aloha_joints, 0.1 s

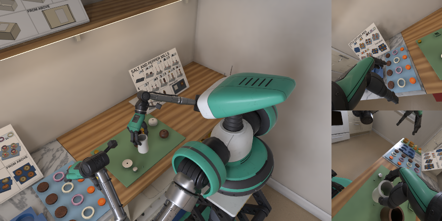R joints 72 3 -58 75 89 -87 -31, 425 135 131, -21 -4 -98, -17 99 -1, 45, tips 15 12 124, 23 72 126, 6 73 125, -10 42 56, -22 41 51. L joints -4 55 56 126 64 -108 16, 342 481 238, 0 0 -100, -96 -26 0, 96, tips 15 12 123, 21 -106 124, 4 -106 125, -13 -107 122, -28 -104 102. Torso joints 263. Base. Camera -231 654 1037, 52 -55 -65, -73 -69 0
[-0.062, 0.966, 0.971, 2.204, 1.111, -1.882, 0.282, 1.00, 0.015, 0.012, 0.123, 0.021, -0.106, 0.124, 0.004, -0.106, 0.125, -0.013, -0.107, 0.122, -0.028, -0.104, 0.102, 1.264, 0.060, -1.013, 1.316, 1.547, -1.522, -0.548, 0.47, 0.015, 0.012, 0.124, 0.023, 0.072, 0.126, 0.006, 0.073, 0.125, -0.010, 0.042, 0.056, -0.022, 0.041, 0.051, 0.263, 0.000, 0.000, 0.000]

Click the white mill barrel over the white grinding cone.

[-0.062, 0.967, 0.970, 2.206, 1.111, -1.883, 0.284, 1.00, 0.015, 0.012, 0.123, 0.021, -0.106, 0.124, 0.004, -0.106, 0.125, -0.013, -0.107, 0.122, -0.028, -0.104, 0.102, 1.227, 0.193, -0.970, 1.466, 1.550, -1.530, -0.473, 0.31, 0.017, 0.041, 0.119, 0.023, 0.058, 0.122, 0.006, 0.058, 0.120, -0.010, 0.044, 0.055, -0.022, 0.042, 0.050, 0.263, 0.000, 0.000, 0.000]
